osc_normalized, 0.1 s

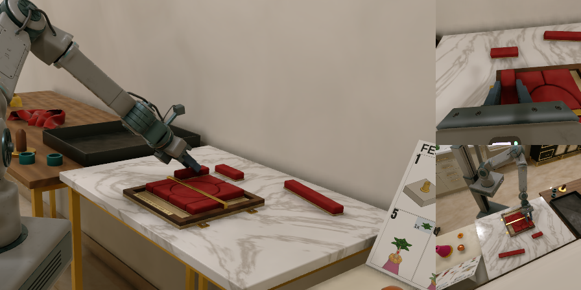R 648 -287 61, 52 -53 -67, -71 -70 1, 34. Base. Camera -771 -482 515, 96 8 -27, 10 -99 4

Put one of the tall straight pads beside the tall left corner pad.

[-0.002, 0.000, -0.015, 0.000, 0.000, 0.000, 0.45, 0.000, 0.000, 0.000]
